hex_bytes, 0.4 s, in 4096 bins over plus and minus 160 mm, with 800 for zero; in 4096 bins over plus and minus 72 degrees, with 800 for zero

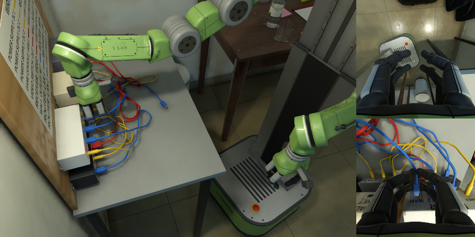R -254 693 574, 4 100 0, 32 -2 -95, 0, tips 18 -6 147, 18 9 147, -18 13 145, -18 -10 145. L 317 791 398, -1 100 0, -98 0 -20, 20, tips 18 18 147, 18 -18 147, -18 -18 147, -18 18 147. Base. Camera 841, 0 78 63, 100 0 0

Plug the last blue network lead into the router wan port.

7C77FD807800800800FFF800800800800800800800800800800800800800800800800800800D7B800800800800800800800800800800800800800800800
